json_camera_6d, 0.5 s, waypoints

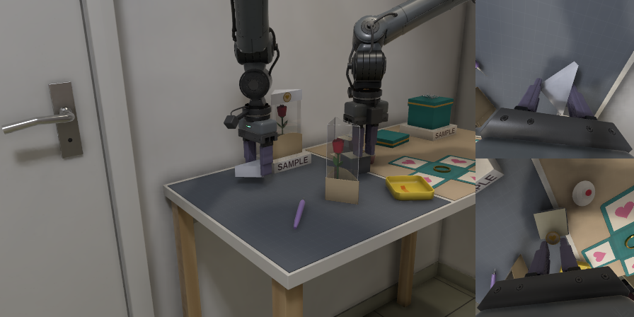R 315 -21 1089, 4 95 32, 95 -14 28, 24. L 51 20 1079, 4 95 31, -58 -23 78, 51. Base. Camera 408, -5 -95 -32
{"right": {"position": [0.315, -0.021, 1.089], "rotation": [-0.313, -0.293, 0.903, 0.949, -0.138, 0.284], "gripper": 0.024}, "left": {"position": [0.051, 0.020, 1.079], "rotation": [-0.817, 0.214, -0.536, -0.576, -0.235, 0.783], "gripper": 0.051}, "base": [0.000, 0.000, 0.000]}

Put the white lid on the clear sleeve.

{"right": {"position": [0.312, -0.036, 1.061], "rotation": [-0.564, -0.319, 0.762, 0.791, 0.055, 0.609], "gripper": 0.023}, "left": {"position": [0.069, -0.042, 1.020], "rotation": [-0.985, 0.098, -0.140, -0.164, -0.308, 0.937], "gripper": 0.050}, "base": [0.000, 0.000, 0.000]}
